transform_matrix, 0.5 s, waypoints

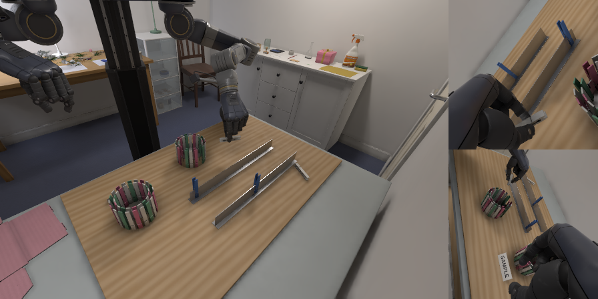R 403 -168 250, 0 0 -100, 36 93 0, 14, tips 15 26 124, 15 68 125, 7 44 74, -10 41 66, -21 39 59. L 451 249 94, 5 0 -100, -99 14 -5, 0, tips 15 -38 124, 16 -58 126, 6 -45 63, -10 -43 56, -22 -42 51. Base. Camera 942 -14 473, -70 36 -61, 42 90 4
right matrix: -0.931 0.364 0.000 0.403 0.364 0.931 0.005 -0.168 0.001 0.004 -1.000 0.250; gripper: 0.014; thumb: 0.015 0.026 0.124; index: 0.015 0.068 0.125; middle: 0.007 0.044 0.074; ring: -0.010 0.041 0.066; little: -0.021 0.039 0.059
left matrix: -0.141 -0.989 0.053 0.451 -0.990 0.141 -0.005 0.249 -0.003 -0.053 -0.999 0.094; gripper: 0.000; thumb: 0.015 -0.038 0.124; index: 0.016 -0.058 0.126; middle: 0.006 -0.045 0.063; ring: -0.010 -0.043 0.056; little: -0.022 -0.042 0.051
base: 0.000 0.000 0.000

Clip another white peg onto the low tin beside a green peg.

right matrix: -0.931 0.365 0.000 0.404 0.365 0.931 0.005 -0.169 0.002 0.005 -1.000 0.250; gripper: 0.015; thumb: 0.015 0.027 0.124; index: 0.014 0.068 0.125; middle: 0.006 0.044 0.074; ring: -0.010 0.041 0.065
left matrix: -0.181 -0.982 0.048 0.421 -0.984 0.181 -0.008 0.254 -0.001 -0.048 -0.999 0.028; thumb: 0.016 -0.049 0.120; index: 0.017 -0.047 0.122; ring: -0.011 -0.044 0.055; little: -0.021 -0.041 0.051
